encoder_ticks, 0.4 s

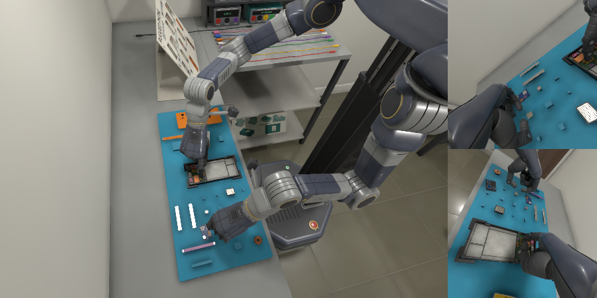R joints 18 51 -69 79 55 -74 -16, 486 10 837, -8 -18 -98, 39 90 -19, 0, tips 33 78 94, 29 111 121, 5 40 64, -10 37 59, -22 38 55. L joints 69 9 -63 109 8 -76 0, 460 249 827, 0 0 -100, -100 -5 0, 8, tips 18 -30 106, 18 -64 108, 7 -43 74, -10 -40 66, -21 -39 60. Torso joints 577. Base. Camera 553 447 1518, -18 -55 -82, -97 24 5
2251,2633,1259,2948,2673,1207,1861,0,33,78,94,29,111,121,5,40,64,-10,37,59,-22,38,55,2830,2148,1328,3293,2144,1180,2052,8,18,-30,106,18,-64,108,7,-43,74,-10,-40,66,-21,-39,60,577,0,0,2048

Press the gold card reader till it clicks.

2250,2640,1263,2951,2677,1198,1858,0,33,78,95,28,109,121,5,40,64,-10,37,59,-22,37,55,2830,2148,1328,3294,2144,1180,2052,8,18,-29,106,18,-64,108,7,-43,73,-10,-40,66,-21,-39,60,576,0,0,2048
